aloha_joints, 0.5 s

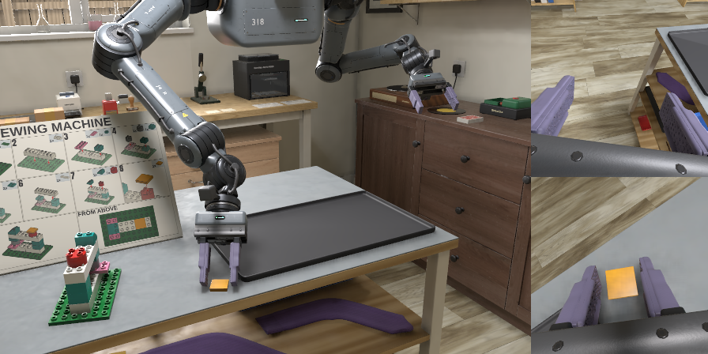R joints 59 48 -101 77 -15 -46 -55, 613 -397 19, 64 -32 -70, -45 -89 0, 44. L joints -43 9 55 135 -66 -6 -146, 295 395 202, 82 -27 -51, -34 -94 -5, 94. Torso joints 656. Base. Camera 1356 -631 471, -86 39 -32, 42 91 -3
[-0.746, 0.154, 0.956, 2.351, -1.154, -0.096, -2.546, 1.00, 1.024, 0.829, -1.759, 1.352, -0.262, -0.811, -0.963, 0.46, 0.656, 0.000, 0.000, 0.000]

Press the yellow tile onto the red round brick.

[-0.746, 0.154, 0.956, 2.351, -1.154, -0.096, -2.546, 1.00, 1.025, 0.831, -1.757, 1.356, -0.265, -0.812, -0.963, 0.00, 0.656, 0.000, 0.000, 0.000]
